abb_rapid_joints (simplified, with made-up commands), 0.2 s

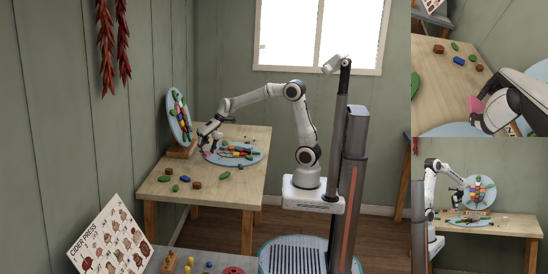R joints 18 11 105 26 55 -91, 630 -61 86, 1 0 -100, 83 56 1, 21, tips 22 37 176, 22 96 178, 9 63 90, -14 60 80, -31 59 73. Torso joints 377. Base. Camera 212 2207 1032, 17 -92 -35, -98 -19 1
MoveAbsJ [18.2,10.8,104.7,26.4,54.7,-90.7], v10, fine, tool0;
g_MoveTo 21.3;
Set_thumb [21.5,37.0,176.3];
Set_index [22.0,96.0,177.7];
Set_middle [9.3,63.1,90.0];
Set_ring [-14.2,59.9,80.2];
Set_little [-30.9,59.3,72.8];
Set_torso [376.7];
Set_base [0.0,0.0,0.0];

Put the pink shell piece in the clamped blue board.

MoveAbsJ [26.2,14.1,100.7,22.7,69.1,-109.8], v400, fine, tool0;
g_MoveTo 6.5;
Set_thumb [22.6,52.5,172.9];
Set_index [24.0,80.4,173.5];
Set_middle [9.4,63.5,89.5];
Set_ring [-14.3,60.7,79.4];
Set_little [-30.2,59.0,73.2];
Set_base [0.0,-0.1,0.0];
